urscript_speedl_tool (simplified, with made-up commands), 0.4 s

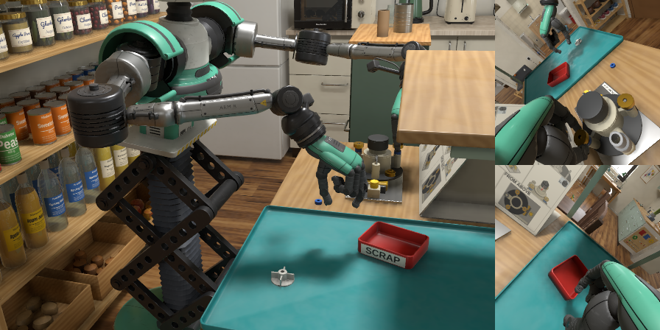R 160 456 876, 0 100 -1, 96 0 -29, 22, tips 15 21 124, 15 73 125, 6 43 74, -10 40 66, -21 39 60. L 348 461 1168, 0 100 0, 39 0 92, 9, tips 15 -30 124, 15 -63 125, 7 -44 67, -10 -40 59, -21 -40 54. Base. Camera 558, -2 39 92, 100 5 0

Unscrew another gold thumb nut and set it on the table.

right: speedl(in_tool([0.000, 0.000, 0.000, 0.00, 0.00, 0.00]), a=5)
right: rq_move(197)
right: set_thumb([0.000, 0.000, 0.000])
right: set_index([0.000, 0.000, 0.000])
right: set_middle([0.000, 0.000, 0.000])
right: set_ring([0.000, 0.000, 0.000])
right: set_little([0.000, 0.000, 0.000])
left: speedl(in_tool([-0.002, 0.000, -0.009, -0.02, -0.01, -0.99]), a=5)
left: rq_move(255)
left: set_thumb([0.000, 0.000, 0.000])
left: set_index([0.000, 0.000, 0.000])
left: set_middle([0.000, -0.002, -0.010])
left: set_ring([-0.001, -0.003, -0.006])
left: set_little([-0.001, -0.003, -0.006])
set_base([0.000, 0.000, 0.000])
